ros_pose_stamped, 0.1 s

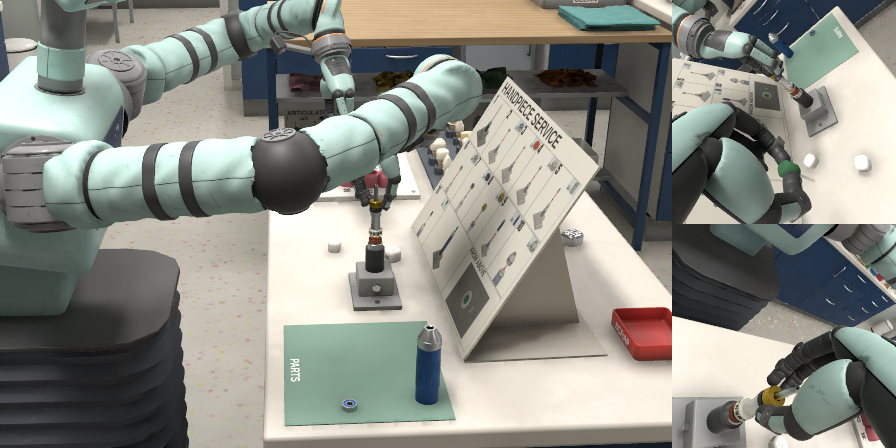R 497 -83 148, 0 0 -100, -76 65 0, 17, tips 13 25 104, 20 54 105, 6 54 105. L 455 129 185, 0 0 -100, -34 94 0, 3, tips 15 -27 90, 16 -48 92, 5 -38 54. Base. Camera 367 -1280 642, 6 91 -40, 100 -6 0
right_pose: {position: {x: 0.4970, y: -0.0834, z: 0.1479}, orientation: {x: 0.416, y: -0.909, z: 0.001, w: 0.002}}
right_gripper: {position: 0.0172}
right_thumb: {thumb_x: 0.0131, thumb_y: 0.0246, thumb_z: 0.1043}
right_index: {index_x: 0.0201, index_y: 0.0544, index_z: 0.1050}
right_middle: {middle_x: 0.0057, middle_y: 0.0544, middle_z: 0.1052}
left_pose: {position: {x: 0.4551, y: 0.1285, z: 0.1846}, orientation: {x: -0.173, y: 0.985, z: -0.002, w: 0.001}}
left_gripper: {position: 0.0034}
left_thumb: {thumb_x: 0.0153, thumb_y: -0.0269, thumb_z: 0.0900}
left_index: {index_x: 0.0157, index_y: -0.0480, index_z: 0.0915}
left_middle: {middle_x: 0.0054, middle_y: -0.0378, middle_z: 0.0541}
base: {forward: 0.0000, left: 0.0000, turn_left: 0.000}

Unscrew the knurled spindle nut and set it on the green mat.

right_pose: {position: {x: 0.4970, y: -0.0826, z: 0.1483}, orientation: {x: 0.375, y: -0.927, z: 0.000, w: -0.002}}
right_gripper: {position: 0.0106}
right_thumb: {thumb_x: 0.0131, thumb_y: 0.0285, thumb_z: 0.1043}
right_index: {index_x: 0.0201, index_y: 0.0505, index_z: 0.1050}
right_middle: {middle_x: 0.0056, middle_y: 0.0524, middle_z: 0.1052}
left_pose: {position: {x: 0.4552, y: 0.1289, z: 0.1847}, orientation: {x: -0.173, y: 0.985, z: -0.002, w: 0.001}}
left_gripper: {position: 0.0000}
left_thumb: {thumb_x: 0.0157, thumb_y: -0.0308, thumb_z: 0.0883}
left_index: {index_x: 0.0160, index_y: -0.0437, index_z: 0.0892}
left_middle: {middle_x: 0.0054, middle_y: -0.0373, middle_z: 0.0544}
